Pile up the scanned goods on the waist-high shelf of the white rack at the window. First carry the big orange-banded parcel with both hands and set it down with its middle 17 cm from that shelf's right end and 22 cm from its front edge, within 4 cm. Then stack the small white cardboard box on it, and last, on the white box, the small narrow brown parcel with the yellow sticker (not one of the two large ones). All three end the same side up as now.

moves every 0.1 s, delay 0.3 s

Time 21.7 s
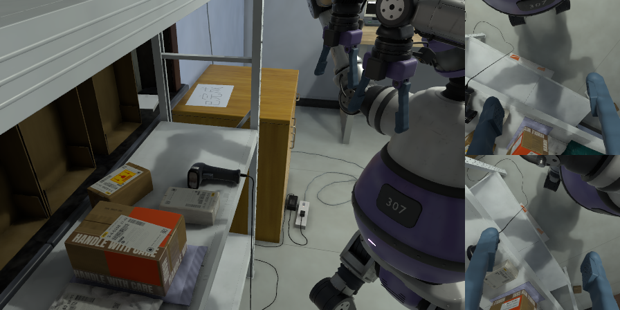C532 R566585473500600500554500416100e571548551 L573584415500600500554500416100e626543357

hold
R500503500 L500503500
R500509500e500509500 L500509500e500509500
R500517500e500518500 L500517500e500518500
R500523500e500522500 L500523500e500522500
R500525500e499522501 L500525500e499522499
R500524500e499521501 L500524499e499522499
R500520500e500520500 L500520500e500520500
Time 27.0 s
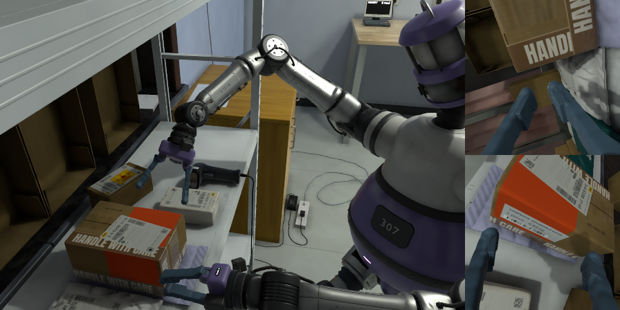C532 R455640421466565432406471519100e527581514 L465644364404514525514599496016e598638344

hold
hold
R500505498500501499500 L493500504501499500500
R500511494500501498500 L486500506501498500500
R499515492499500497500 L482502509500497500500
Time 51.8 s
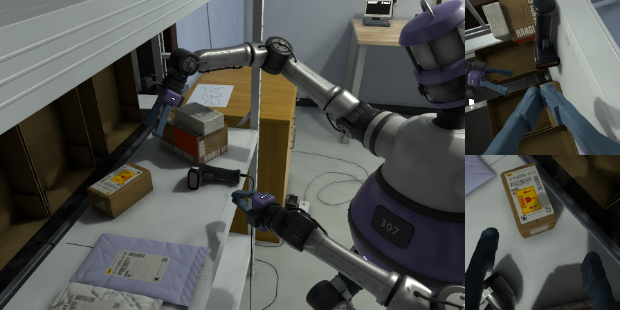C532 R436629482454580462448511585100e532591541 L501651439440517578510599486000e598648347

R479513477499482508500
R480514477499483507500
R480516478499485506500
R481518479499487506500
R486520483499492504500e488514473
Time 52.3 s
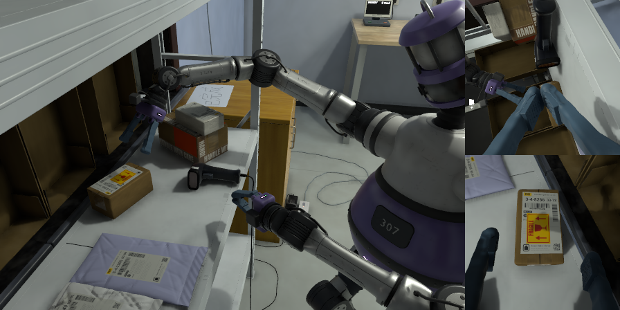C532 R426635471459574447425505565100e522599529 L501651439440517578510599486000e598648347

R491518489500497502500e494504480
R496509495e498499490
R499503498
hold
hold
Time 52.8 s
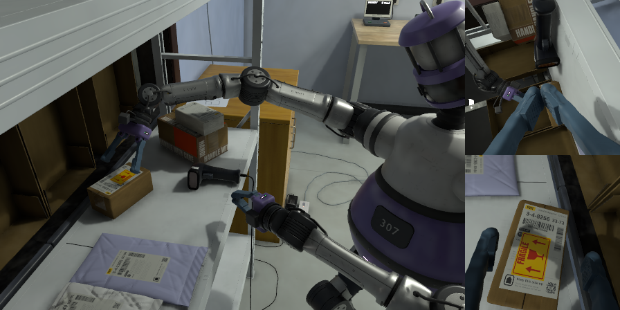C532 R419645462463571440415500552100e516605516 L501651439440517578510599486000e598648348

R500506498
R500513495e499500496
R500517493500501500500e498498494
R500516493e499497493
R500515495e499498492
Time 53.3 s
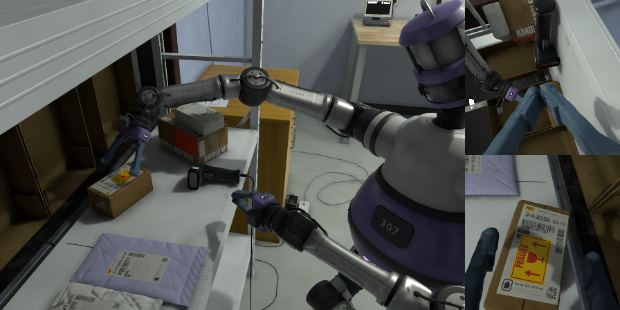C532 R419647461463571440415500553100e516605515 L501651439440517578510599486000e598649347

R499513497e499499492
R499507498e498500494
Re499500497
hold
R500501500500500500492
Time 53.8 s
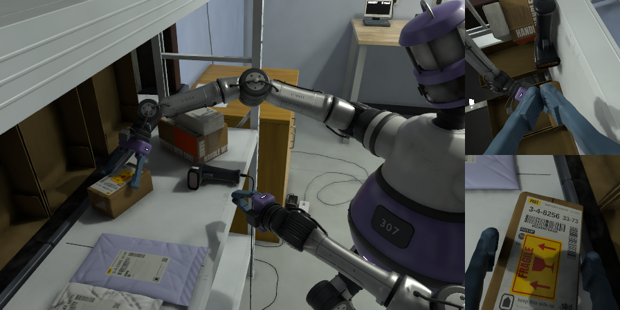C532 R418655458462571440415500553100e516605512 L501651439440517578510599486000e598648348

hold
hold
hold
hold
hold
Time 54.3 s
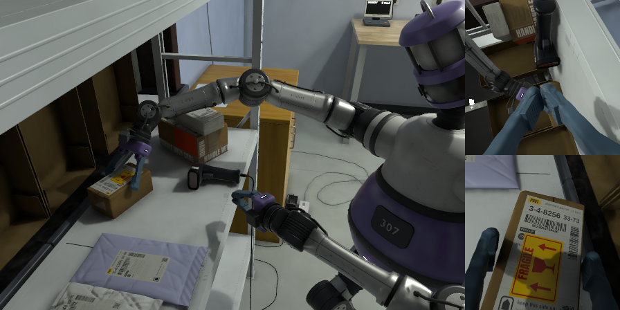C532 R418655458462571440415500553098e516605511 L501651439440517578510599486000e598649347

R502501499500504500493 L499501500
R506501498500509500504 L497501500
R510501497500514500500 L496502501
R511501496500516500500 L496502500
R512501495500517500500 L496502500
